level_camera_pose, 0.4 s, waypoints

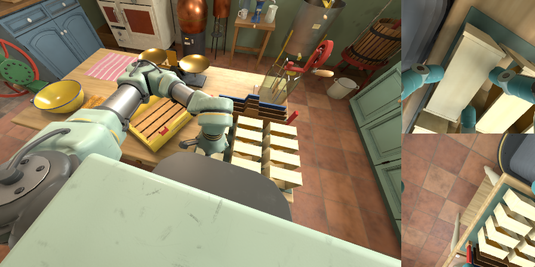R 518 264 43, 0 100 0, -95 0 31, 142, tips 0 -82 147, 71 41 147, -71 41 147. L 33 480 198, 0 100 0, -70 0 71, 55, tips 0 34 146, 33 -19 146, -30 -17 146. Base. Head 18 59. Camera 1401, 0 86 51, 100 0 0
R630566261500600500405500531142t500500500i500500500m500500500 L508620300500600500430500571055t500500500i500500500m500500500 B500500500 E500500

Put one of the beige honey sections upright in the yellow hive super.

L507600299500600500429500570039t500498499i496502499m503501500
